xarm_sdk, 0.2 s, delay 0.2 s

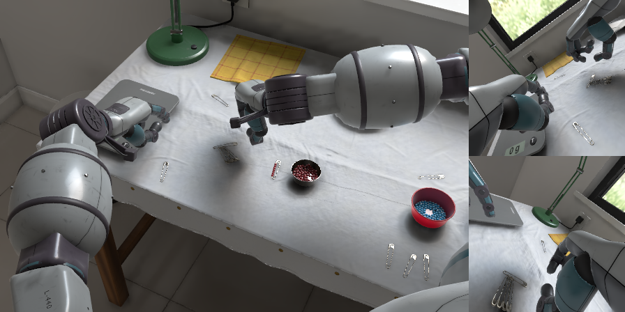R 639 -610 38, 11 -11 -99, 68 -72 16, 11, tips 24 36 133, 26 80 135, 9 54 93. L 812 -448 51, 3 -23 -97, -10 97 -23, 0, tips 44 -95 117, 40 -136 150, 8 -50 80. Camera 283 187 877, 30 -61 -73, -89 -45 1
right.set_servo_cartesian([639.4, -609.7, 37.5, 171.0, 0.0, 43.4])
right.set_gripper_position(77)
right.move_thumb(24.4, 36.2, 132.7)
right.move_index(26.4, 80.5, 135.1)
right.move_middle(8.8, 54.2, 92.6)
left.set_servo_cartesian([811.8, -447.5, 50.8, -166.5, 0.2, -174.3])
left.set_gripper_position(0)
left.move_thumb(44.2, -95.5, 117.4)
left.move_index(39.9, -135.7, 149.7)
left.move_middle(7.5, -49.7, 80.0)

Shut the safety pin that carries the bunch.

right.set_servo_cartesian([617.7, -635.4, 45.0, 168.4, 0.0, 45.5])
right.set_gripper_position(79)
right.move_thumb(24.4, 35.8, 132.8)
right.move_index(26.4, 80.8, 135.1)
right.move_middle(8.8, 54.2, 92.7)
left.set_servo_cartesian([807.5, -439.9, 57.6, -166.5, 0.1, -174.3])
left.move_thumb(44.6, -95.6, 117.3)
left.move_index(39.8, -135.9, 149.7)
left.move_middle(7.5, -49.7, 79.9)
